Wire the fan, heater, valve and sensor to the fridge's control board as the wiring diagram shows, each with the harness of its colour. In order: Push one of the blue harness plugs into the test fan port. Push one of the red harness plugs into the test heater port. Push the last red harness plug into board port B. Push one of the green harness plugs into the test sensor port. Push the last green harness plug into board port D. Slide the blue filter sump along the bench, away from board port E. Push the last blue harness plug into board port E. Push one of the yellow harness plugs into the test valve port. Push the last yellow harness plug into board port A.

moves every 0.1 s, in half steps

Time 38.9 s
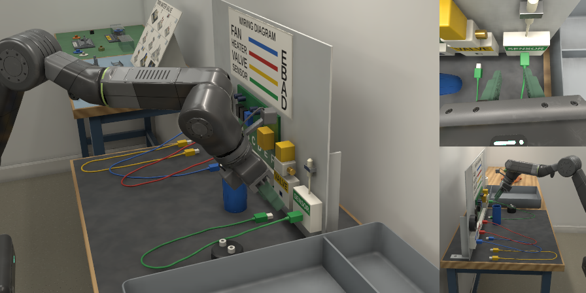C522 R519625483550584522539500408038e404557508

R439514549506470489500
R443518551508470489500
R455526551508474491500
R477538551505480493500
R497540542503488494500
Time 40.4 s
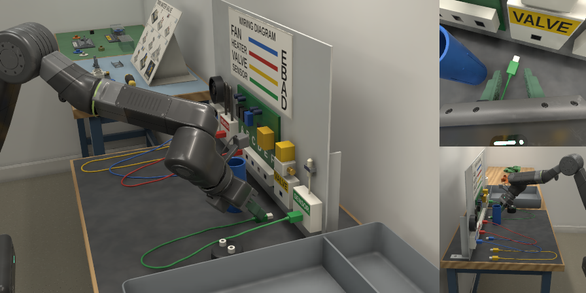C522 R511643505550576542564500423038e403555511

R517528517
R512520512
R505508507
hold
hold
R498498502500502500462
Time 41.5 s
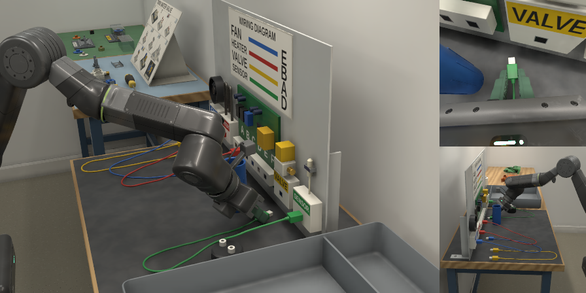C522 R513647507551576541563500422017e406558512

R496494499
R484476489
R471456477
R458438469
R453432468
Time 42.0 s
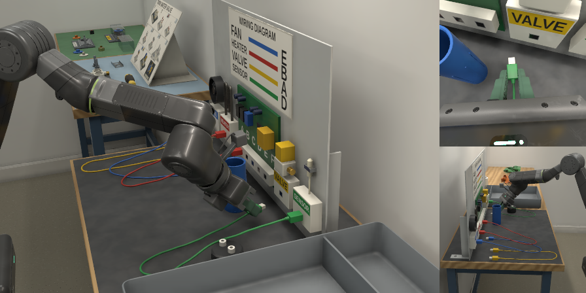C522 R508639502551576541563500422017e400553511

R455428478498510500500
R464432498500520500500
R471440516500528500500
R475448526500532500500
R472452546500532500500
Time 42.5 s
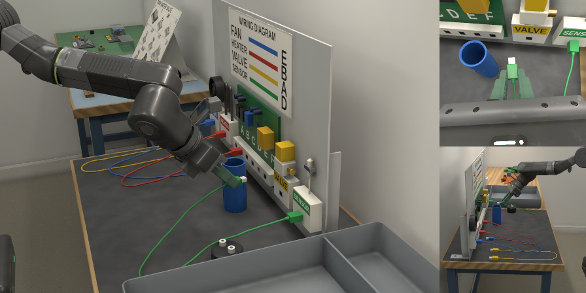C522 R499622502558576530546500411017e383542516

R466458561500528500500
R461470575498520500500
R460484585500510500500
R461496589500504500500
R468508586
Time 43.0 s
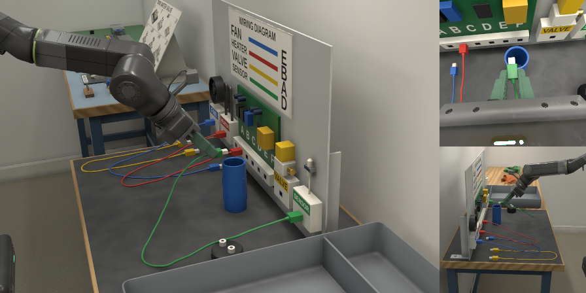C522 R490615521562576520531500405017e367536526

R492536572
R518562552
R537566532
R545552522
R542532513
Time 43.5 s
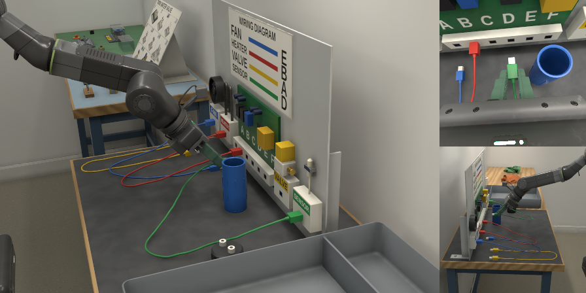C522 R495629536562576520531500405017e377539531

R531514509
R515504505
hold
hold
hold
R509498506500500498500
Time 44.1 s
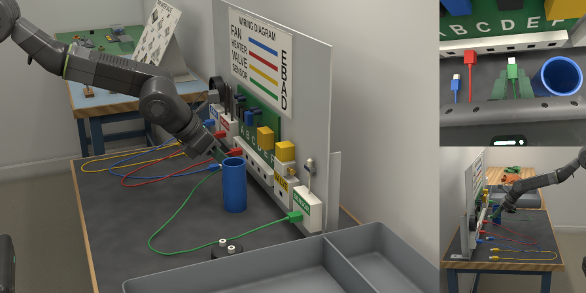C522 R499631538562576520531500405017e382541532

R523498510503500496500
R523500510
R517498507500500498500
R512498504
R510498504
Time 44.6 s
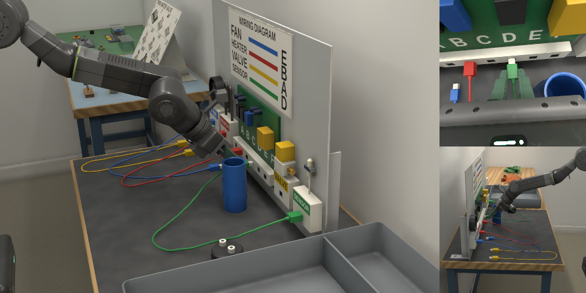C522 R505632540563574521531500405017e386543533

R508498503
hold
hold
R511498506
R517498507501500496500
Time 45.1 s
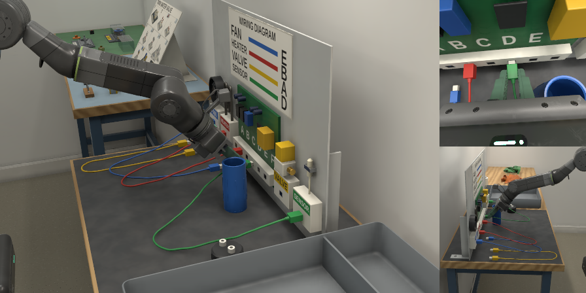C522 R505632540563575521531500405017e387544533

R521498508
R527498510
R527500510501500494500
R517500507
R512498504
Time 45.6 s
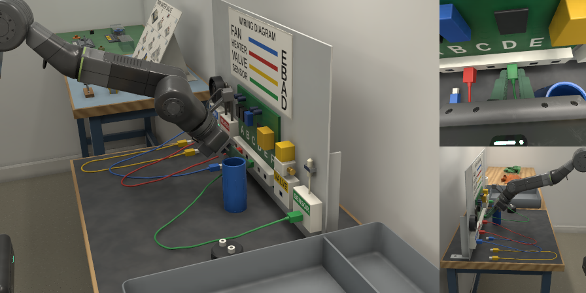C522 R507632540563575521531500405017e388545533

R506498503501500496500
R502498502500500498500
R500498502
R498498502
hold
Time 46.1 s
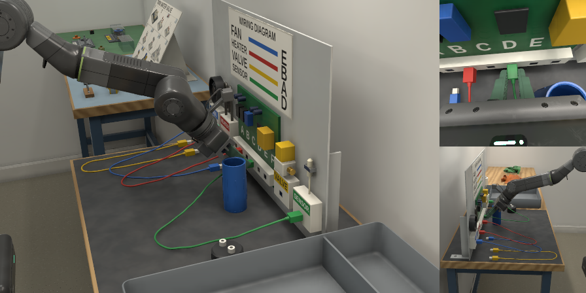C522 R507632540563575521531500405017e388544533

hold
hold
hold
R496498499
hold
R496498499500500500500
hold
R496498501500500500512
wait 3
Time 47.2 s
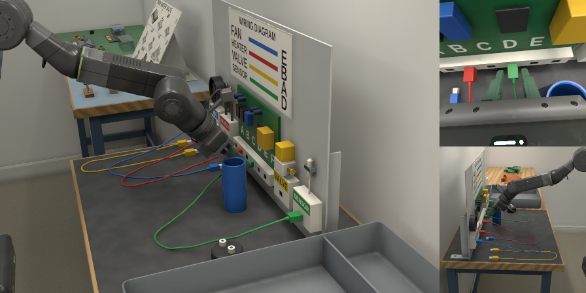C522 R507632541563575521531500405029e387544533

R496494497
R481476493
R467452491
R467424491
R476412488500500502540
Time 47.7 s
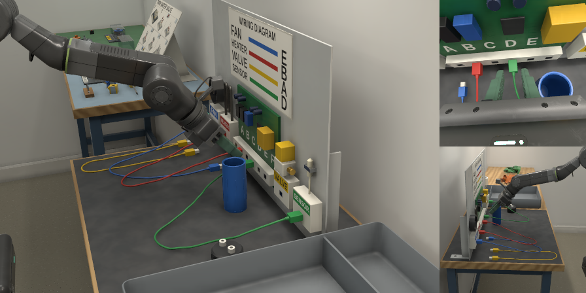C522 R502622539563574521531500405029e379540532

R476426464498500510540
R470454434495500517540
R469486420492500521540
R472510424492500521540
R485524453496500513527
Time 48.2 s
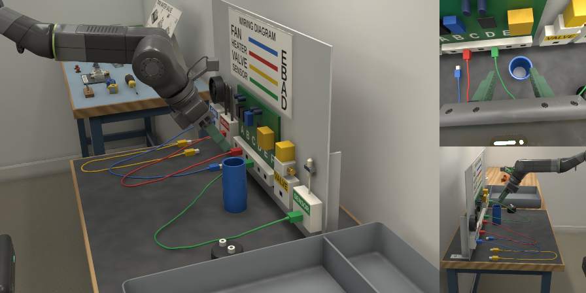C522 R494612522551584517531500405067e376538527

R503528482497500506500
R505518497
hold
hold
hold
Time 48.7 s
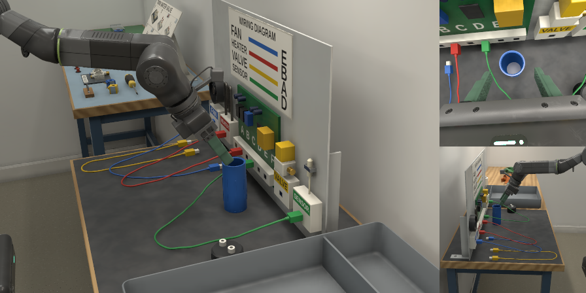C522 R495616520549586516531500405072e378539526

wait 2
R510516504
R519534507
R523542510
R523540510
R519534507
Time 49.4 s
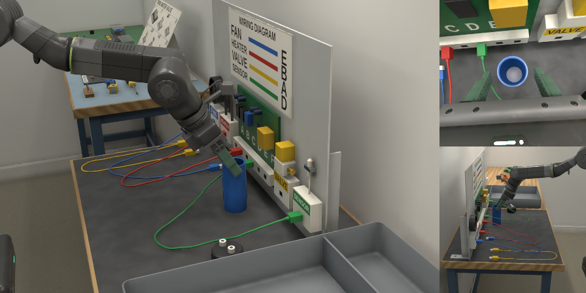C522 R500625522549586516531500405072e385543527

R512524504
R504510503
hold
R498498500
R498498500500500500497
hold
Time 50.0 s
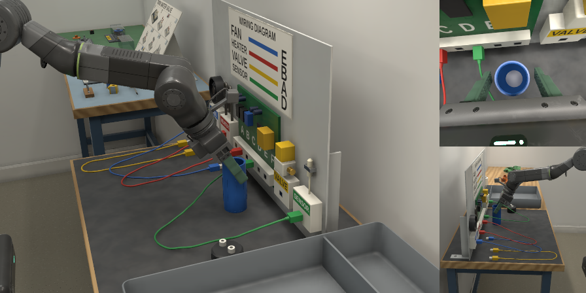C522 R502628522549586516531500405072e388544527

hold
hold
hold
R498498500500500500497
hold
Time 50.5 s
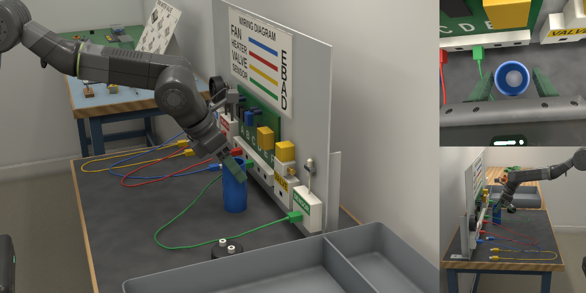C522 R502628522549586516531500405066e388544527

R498498500500500500497
hold
R498498502500500500497
hold
R498498502500500500497
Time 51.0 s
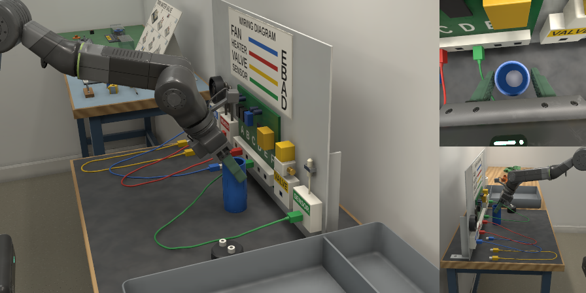C522 R502628522549586516531500405057e388544527

hold
R498498500500500500497
hold
R498498500500500500497
hold
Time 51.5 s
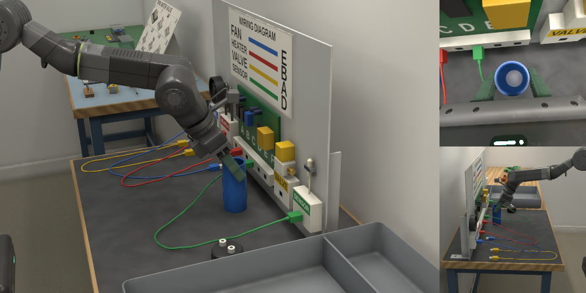C522 R502628522549586516531500405051e388544527

R498498502500500500497
hold
R498498500500500498497
R498496498
R496486485
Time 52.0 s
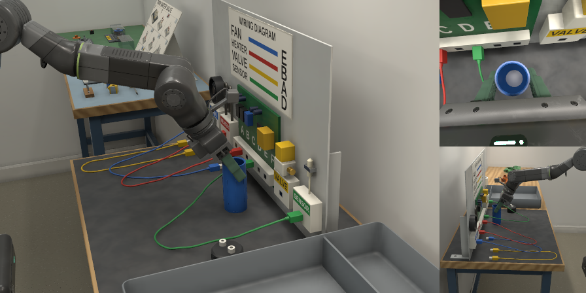C522 R502628522549586516531500405050e388544527

R495478471
R493486458
R493498458
R496510473
R497514491
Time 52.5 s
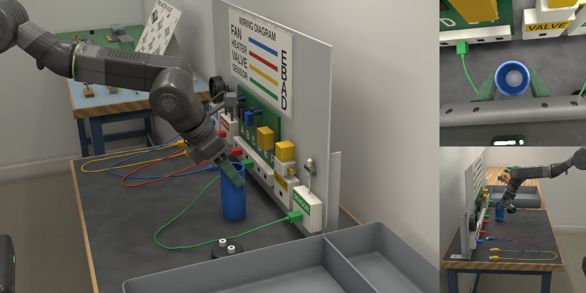C522 R501628513549586516532500405050e387544523

R498510502
hold
hold
hold
R498500502500500500522
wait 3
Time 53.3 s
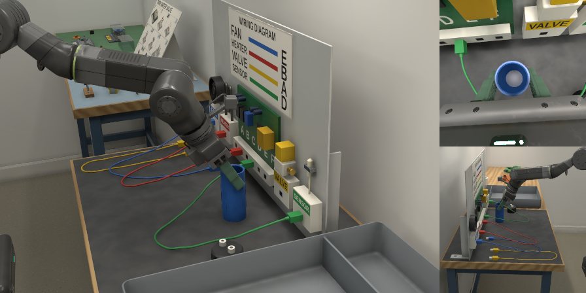C522 R501628513549586516531500405050e388544524

hold
R498498500
R490484496
R477462494
R467438493500500500460
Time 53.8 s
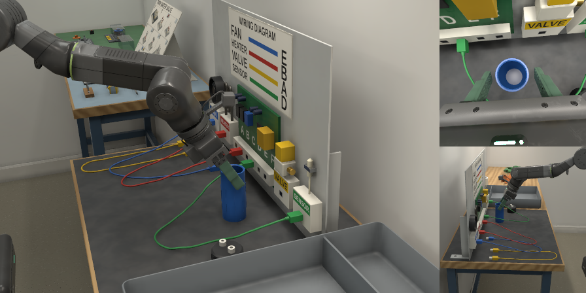C522 R499625512549586516531500405072e385543523

R466420495500500500460
R469436517500500500460
R468478558500500500460
R469510588500500500480
R468520594
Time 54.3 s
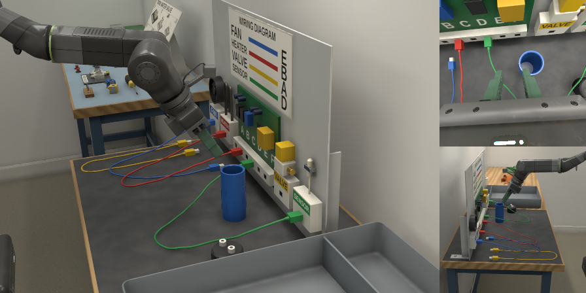C522 R491614520549586516531500405032e374538527

R469522592
R469524592
R468524594
R467524592
R469524592
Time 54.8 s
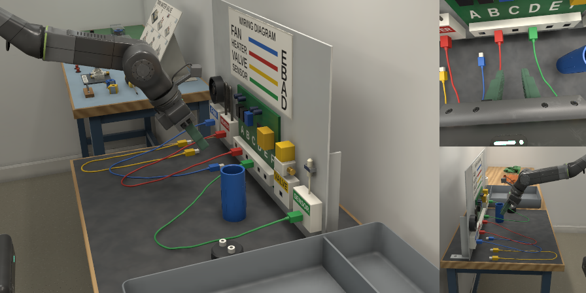C522 R482621548549586516531500405029e368536534

R471526592
R479532582500498500500
R495544566
R509548544
R515540523
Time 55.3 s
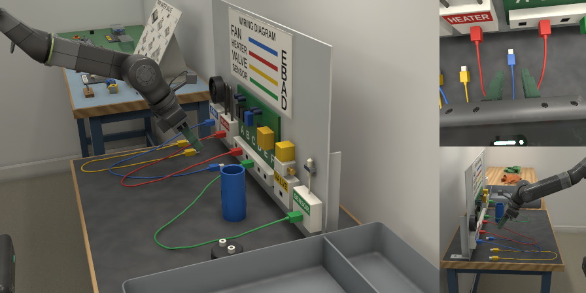C522 R479632568549586516532499405029e371538541

R511524508
hold
hold
hold
hold
hold
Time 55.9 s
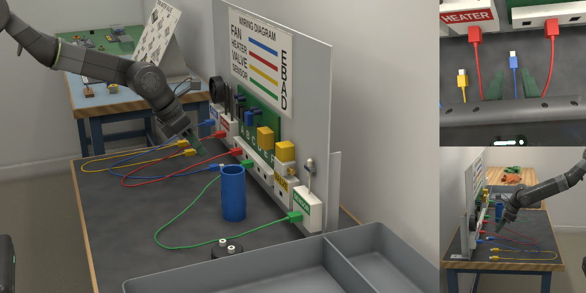C522 R481635569549586516532500405029e374539543

R508516501
R517534505
R523542508500502500500
R523538508
R519532505
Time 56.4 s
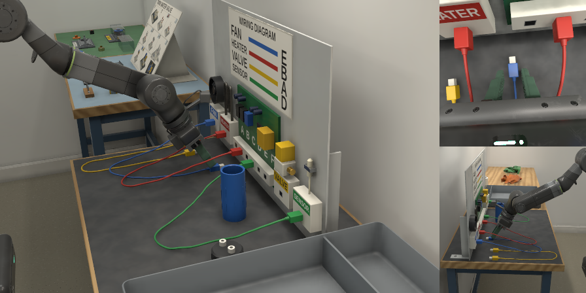C522 R487645571549586516531500405029e381543546

R512524502
R504510501
hold
R498498500
R498500500500500500471
hold
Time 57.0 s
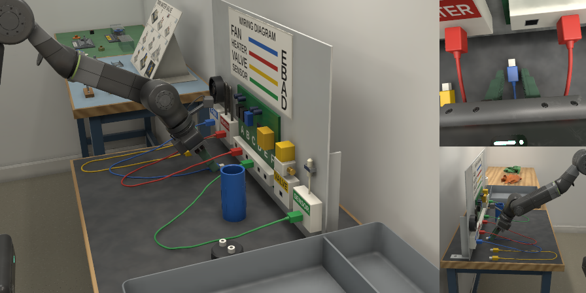C522 R488647571549586516531500405029e384544547

R498498500
hold
hold
hold
R494482499
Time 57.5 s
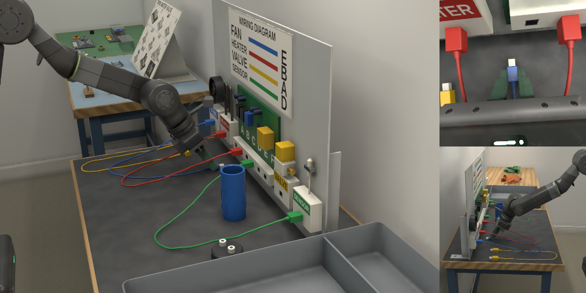C522 R488647571549586516531500405017e384544547

R488454496
R482428489
R479412478
R489418458
R506444428
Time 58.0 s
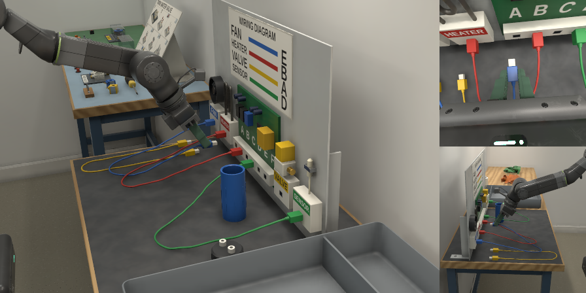C522 R484627564549586516531500405017e373539541

R521472408
R529490399
R529496397
R529500397
R535506410
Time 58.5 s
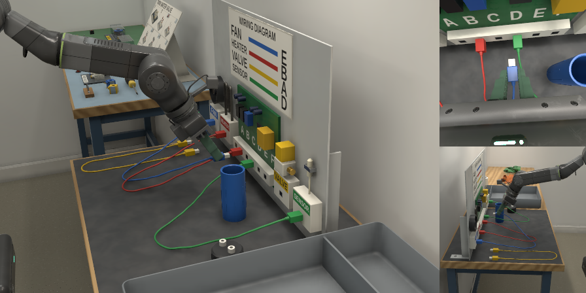C522 R492625539549586516531500405017e377539532

R542516428500500500500
R542524454
R535526483
R522518502
R507506505
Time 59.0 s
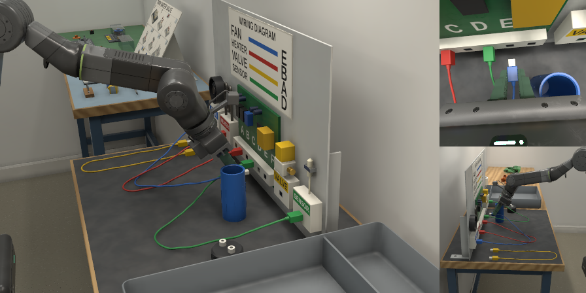C522 R502631528549586516531500405017e388544529

hold
hold
hold
R513498506
R527498510
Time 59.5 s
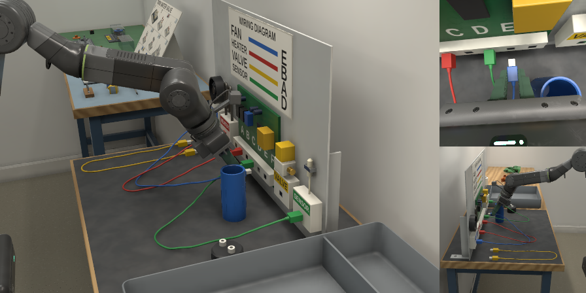C522 R504631529549586516531500405017e389545530

R529500511500500498500
R523498508
R521496508
R521498508500500498500
R523500508501500496500
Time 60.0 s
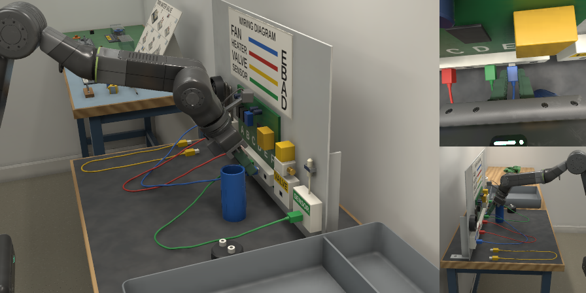C522 R510631531549586516531500405017e395548531

R525500508
R523500508501500494500
hold
R508498503501500496500
R502498502500500498500
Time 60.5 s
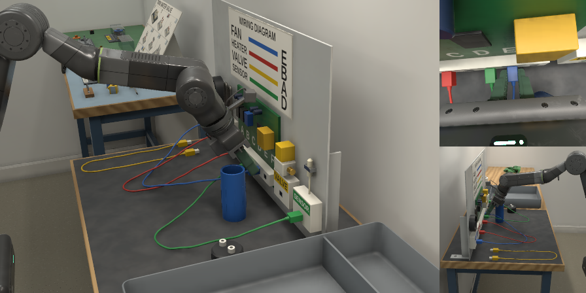C522 R511631532549586516531500405017e396549531

R498498500
R496498499
R496498501500500500500
hold
hold
R496498501500500500512
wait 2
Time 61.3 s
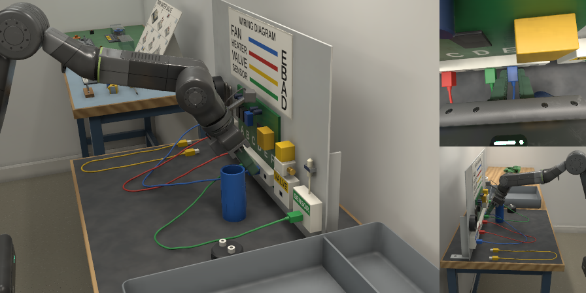C522 R511631532549586516531500405017e395549531

hold
hold
hold
R496494499
R484474497
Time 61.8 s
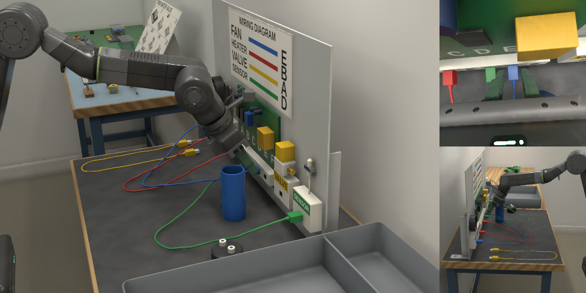C522 R510631532549586516531500405029e395548531

R467456501
R451460526
R442474555
R441488575
R442498582500498500500
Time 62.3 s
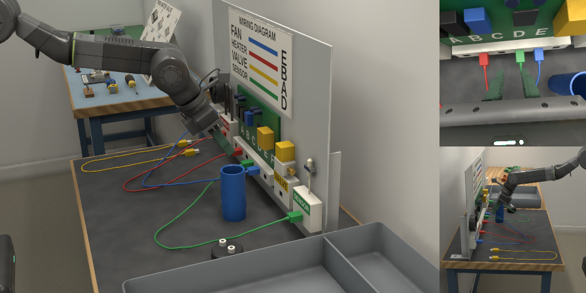C522 R496623544549586516531500405029e382541534

R444504584
R444504584
R442502584
R442502582
R444504582500498500500
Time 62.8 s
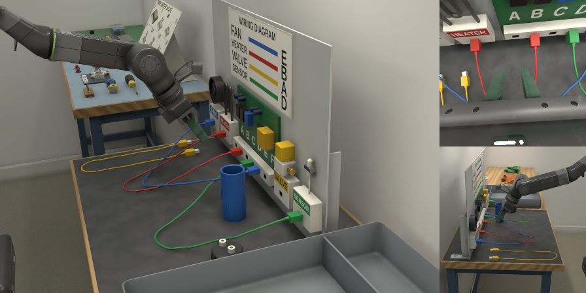C522 R481625567549586516532500405029e370537540

R444502582
R442502582
R442502582
R444504582
R444504582
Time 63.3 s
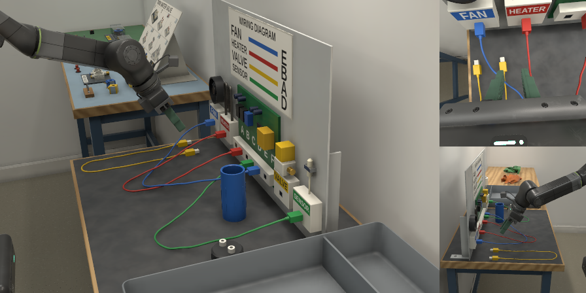C522 R465626590549586516532499405029e362536545

R444504582502498500500
R446506580
R466522571
R486538559500498500500
R502540535
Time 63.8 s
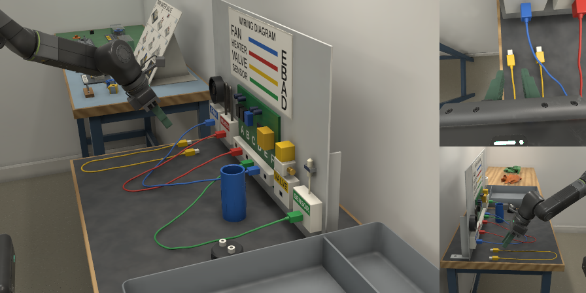C522 R456632610549586517534499406029e362537552

R510530514
R508516501
hold
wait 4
R500498498
hold
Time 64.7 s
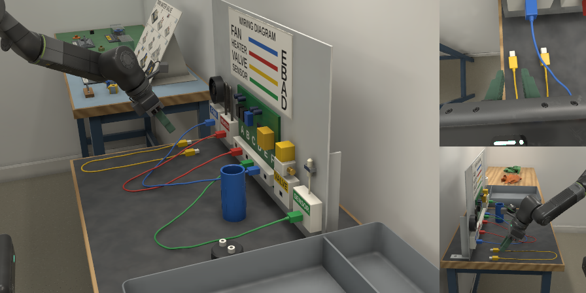C522 R458635611549586517534500406029e364539555

hold
hold
R508516501
R520534503500498500500
R525542506
R523540508500498500500
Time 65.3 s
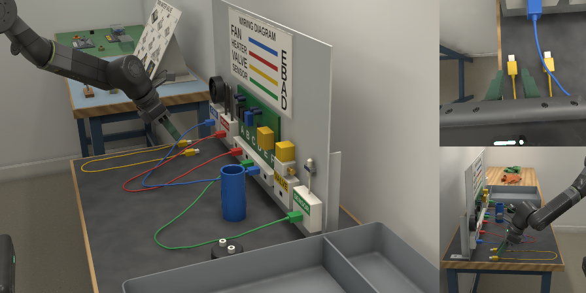C522 R462643612548586518535500406029e369541559

R517532505
R512522502
R506510501
R500502500
hold
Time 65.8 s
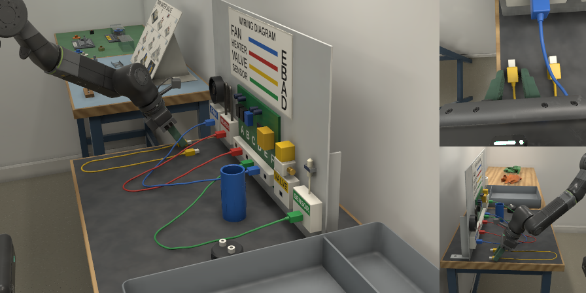C522 R465647613548586518535500406029e373544562

R498498498500498500471
R498498498
hold
hold
hold
hold
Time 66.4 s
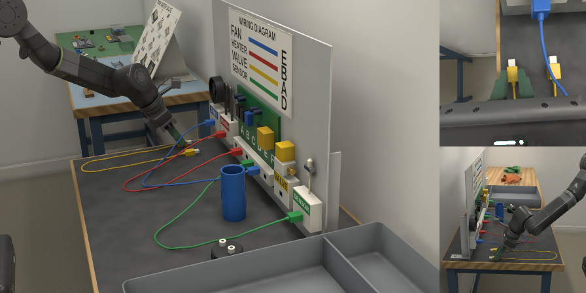C522 R465647613548586518536500407017e373544562

R496494497
R485474493
R472450487
R460428483
R457418479
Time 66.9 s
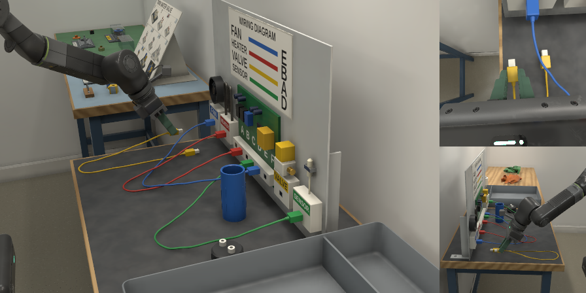C522 R459638611548586518536500407017e366540556

R468424460
R486440439500502500500
R511462421
R529480409
R536488407500502500500
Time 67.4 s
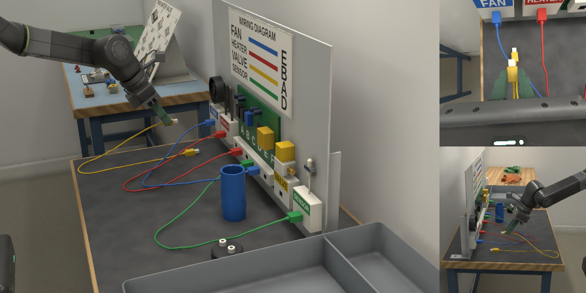C522 R459623591548586518535500406017e357534543

R536488405
R536488405
R536488405500502500500
R536488405
R538488407498502500500
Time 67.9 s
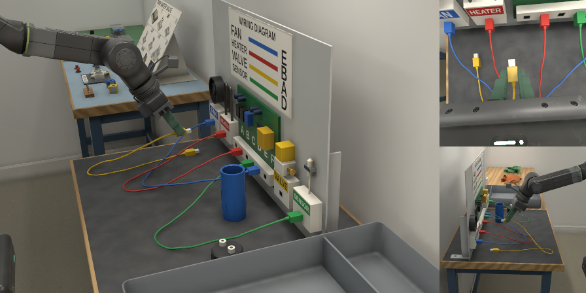C522 R470620564548586518534501406017e358534536

R536488407498504500500
R536488407
R536486407
R536488405
R534488404500502500500
